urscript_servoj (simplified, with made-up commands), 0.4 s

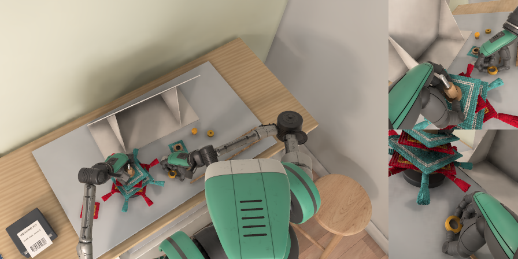R joints 79 46 -85 130 42 -61 74, 418 19 806, -11 28 -95, 93 38 0, 18, tips 17 22 107, 17 67 108, 6 44 74, -10 40 66, -21 39 60. L joints 52 57 -26 113 94 -79 1, 469 165 912, -26 -24 -93, -69 73 0, 17, tips 17 -24 107, 18 -68 108, 6 -44 63, -10 -42 56, -22 -41 51. Torso joints 167. Base. Camera -45 374 2261, 35 -33 -88, -57 -82 8
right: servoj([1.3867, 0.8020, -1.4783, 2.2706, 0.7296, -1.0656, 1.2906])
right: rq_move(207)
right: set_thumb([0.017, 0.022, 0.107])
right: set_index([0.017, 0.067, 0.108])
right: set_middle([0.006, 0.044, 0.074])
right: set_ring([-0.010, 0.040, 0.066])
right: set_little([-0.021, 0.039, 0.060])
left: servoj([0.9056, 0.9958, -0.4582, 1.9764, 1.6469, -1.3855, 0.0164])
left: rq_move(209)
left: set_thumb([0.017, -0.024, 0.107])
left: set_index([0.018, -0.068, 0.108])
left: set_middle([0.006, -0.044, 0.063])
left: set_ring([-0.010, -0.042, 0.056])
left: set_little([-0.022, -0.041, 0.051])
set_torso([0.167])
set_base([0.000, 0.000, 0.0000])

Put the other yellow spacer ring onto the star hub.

right: servoj([1.3873, 0.8018, -1.4778, 2.2701, 0.7311, -1.0661, 1.2900])
right: rq_move(253)
right: set_thumb([0.018, 0.033, 0.103])
right: set_index([0.019, 0.057, 0.103])
right: set_middle([0.006, 0.044, 0.071])
right: set_ring([-0.010, 0.040, 0.063])
right: set_little([-0.021, 0.039, 0.057])
left: servoj([0.9031, 0.9958, -0.4596, 1.9759, 1.6451, -1.3844, 0.0152])
left: rq_move(250)
left: set_thumb([0.018, -0.034, 0.103])
left: set_index([0.019, -0.057, 0.103])
left: set_middle([0.006, -0.045, 0.063])
left: set_ring([-0.010, -0.043, 0.056])
left: set_little([-0.022, -0.042, 0.051])
set_base([0.000, 0.000, -0.0001])
